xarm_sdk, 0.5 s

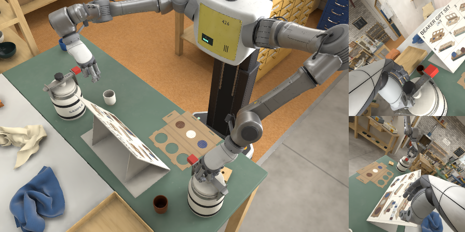R 650 -244 1184, 0 1 -100, 18 98 1, 35, tips 14 26 134, 25 77 136, 7 76 136, -11 43 71. L 654 362 1100, -1 1 -100, -93 36 1, 46, tips 14 -20 134, 25 -82 135, 7 -82 135, -11 -44 71. Base. Camera 1134 614 2046, -48 -42 -77, -65 76 0
right.set_servo_cartesian([650.2, -243.9, 1183.9, 179.6, -0.2, 169.7])
right.set_gripper_position(284)
right.move_thumb(14.5, 25.6, 133.9)
right.move_index(25.4, 76.6, 135.9)
right.move_middle(6.6, 76.4, 135.6)
right.move_ring(-10.7, 43.3, 71.1)
left.set_servo_cartesian([654.1, 362.2, 1099.6, 179.3, 0.3, -111.0])
left.set_gripper_position(378)
left.move_thumb(13.5, -19.8, 134.2)
left.move_index(25.4, -82.1, 135.3)
left.move_middle(6.5, -82.1, 135.3)
left.move_ring(-10.8, -43.8, 71.1)
base.move(0.0, 0.0, 0.0)

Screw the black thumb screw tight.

right.set_servo_cartesian([650.1, -242.3, 1184.3, 179.7, -0.2, 169.7])
right.move_thumb(14.3, 25.6, 133.9)
right.move_index(26.2, 77.2, 135.8)
right.move_ring(-10.7, 43.7, 70.6)
left.set_servo_cartesian([654.0, 363.2, 1098.2, 180.0, -0.2, -59.6])
left.move_thumb(13.3, -19.8, 134.1)
left.move_middle(6.6, -82.6, 135.3)
left.move_ring(-10.7, -43.7, 71.2)
base.move(0.0, -0.1, 0.0)
